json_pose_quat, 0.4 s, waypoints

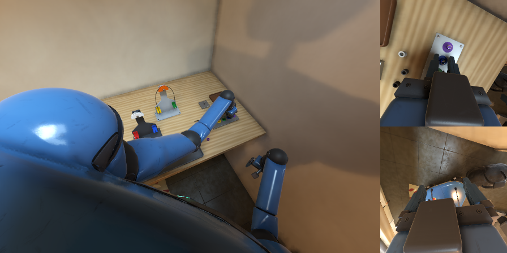R 490 -148 772, 5 1 -100, -17 -99 -2, 94. L 728 128 840, 36 -15 -92, -37 -93 0, 25. Camera 92 38 1545, 49 30 -82, 53 -85 0
{"right": {"position": [0.490, -0.148, 0.772], "rotation": [0.006, -0.996, 0.086, -0.027], "gripper": 0.094}, "left": {"position": [0.728, 0.128, 0.840], "rotation": [0.040, 0.962, -0.186, 0.196], "gripper": 0.025}}

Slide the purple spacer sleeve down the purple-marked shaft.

{"left": {"position": [0.696, 0.134, 0.872], "rotation": [0.040, 0.962, -0.186, 0.195], "gripper": 0.032}}
